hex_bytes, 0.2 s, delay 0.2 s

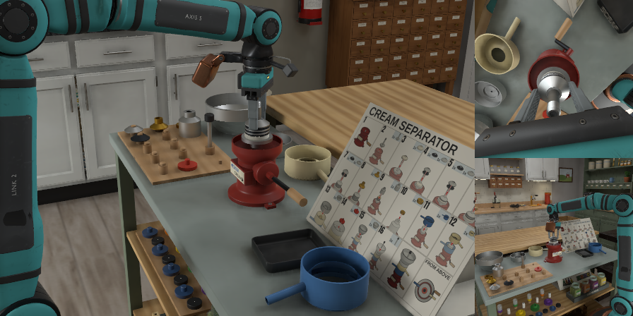R 47 450 1334, 0 100 0, -31 0 -95, 57. Base. Camera 646, 0 38 93, 100 0 0

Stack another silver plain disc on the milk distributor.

7FC8038078008008005E0800800800
